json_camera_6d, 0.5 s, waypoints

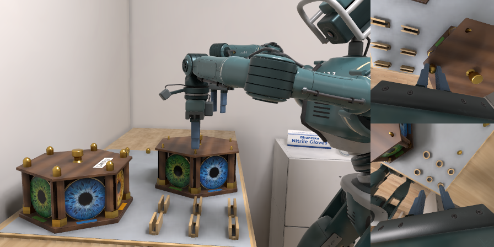R 123 -54 1342, -1 99 17, -64 -14 76, 36. L 28 54 981, -1 99 16, 10 -16 98, 17. Base. Camera 373, 1 -99 -17
{"right": {"position": [0.123, -0.054, 1.342], "rotation": [-0.771, 0.098, -0.629, -0.636, -0.136, 0.759], "gripper": 0.036}, "left": {"position": [0.028, 0.054, 0.981], "rotation": [-0.995, -0.028, 0.100, 0.103, -0.162, 0.981], "gripper": 0.017}, "base": [0.000, 0.000, 0.000]}

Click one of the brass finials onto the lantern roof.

{"right": {"position": [0.123, -0.054, 1.342], "rotation": [-0.771, 0.098, -0.629, -0.636, -0.136, 0.759], "gripper": 0.036}, "left": {"position": [0.027, 0.062, 0.982], "rotation": [-0.995, -0.028, 0.099, 0.102, -0.163, 0.981], "gripper": 0.000}, "base": [0.000, 0.000, 0.000]}
